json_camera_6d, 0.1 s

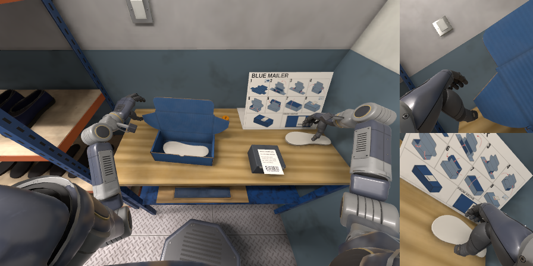R 533 -10 658, -1 64 77, 6 -77 64, 76, tips 15 1 124, 21 92 126, 4 93 126, -12 93 122, -27 93 108. L -276 -112 643, 20 -3 98, -7 100 4, 71, tips 14 -4 125, 21 -89 125, 4 -90 125, -13 -90 122, -27 -91 108. Base. Camera 589, 0 -64 -77
{"right": {"position": [0.533, -0.010, 0.658], "rotation": [-0.998, -0.051, 0.033, 0.060, -0.768, 0.638], "gripper": 0.076, "thumb": [0.015, 0.001, 0.124], "index": [0.021, 0.092, 0.126], "middle": [0.004, 0.093, 0.126], "ring": [-0.012, 0.093, 0.122], "little": [-0.027, 0.093, 0.108]}, "left": {"position": [-0.276, -0.112, 0.643], "rotation": [0.978, 0.072, -0.194, -0.065, 0.997, 0.039], "gripper": 0.071, "thumb": [0.014, -0.004, 0.125], "index": [0.021, -0.089, 0.125], "middle": [0.004, -0.090, 0.125], "ring": [-0.013, -0.090, 0.122], "little": [-0.027, -0.091, 0.108]}, "base": [0.000, 0.000, 0.000]}

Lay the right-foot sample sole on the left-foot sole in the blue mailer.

{"right": {"position": [0.578, -0.003, 0.683], "rotation": [-0.998, -0.049, 0.038, 0.062, -0.768, 0.638], "gripper": 0.076, "thumb": [0.015, 0.002, 0.124], "index": [0.021, 0.092, 0.126], "middle": [0.004, 0.093, 0.126], "ring": [-0.012, 0.093, 0.122], "little": [-0.028, 0.094, 0.107]}, "left": {"position": [-0.276, -0.112, 0.643], "rotation": [0.978, 0.072, -0.194, -0.066, 0.997, 0.038], "gripper": 0.070, "thumb": [0.014, -0.004, 0.125], "index": [0.021, -0.089, 0.125], "middle": [0.004, -0.090, 0.125], "ring": [-0.013, -0.090, 0.122], "little": [-0.027, -0.092, 0.109]}, "base": [0.000, 0.000, 0.000]}
